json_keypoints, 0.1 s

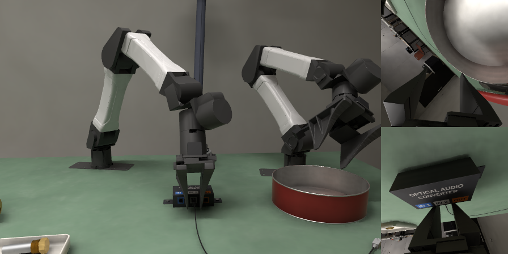R 345 37 816, 47 10 -88, -20 98 0, 26. L 282 329 917, 81 -20 -55, -19 79 -57, 75. Camera 969 119 1094, -98 -14 -17, -14 99 -1
{"right": {"points": [288.9, 25.6, 921.3, 349.8, 14.9, 815.9, 340.8, 59.9, 816.1]}, "left": {"points": [184.3, 352.6, 983.1, 272.8, 366.8, 890.1, 291.2, 291.3, 944.8]}}

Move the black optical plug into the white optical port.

{"right": {"points": [288.4, 24.9, 921.5, 348.8, 13.7, 815.9, 339.9, 58.5, 815.9]}}
